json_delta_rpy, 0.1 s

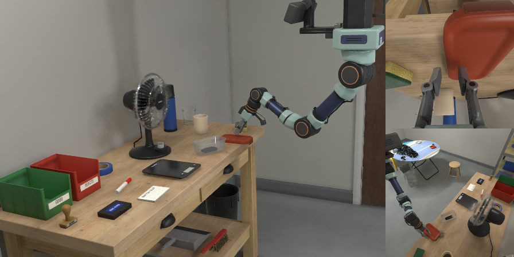R 608 -160 860, 51 0 -86, 0 100 0, 30. Base. Camera -330 2019 1574, 47 -84 -28, -88 -47 -6

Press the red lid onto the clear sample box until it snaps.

{"arm": {"position": {"x": -0.1, "y": -0.1, "z": -3.0}}}
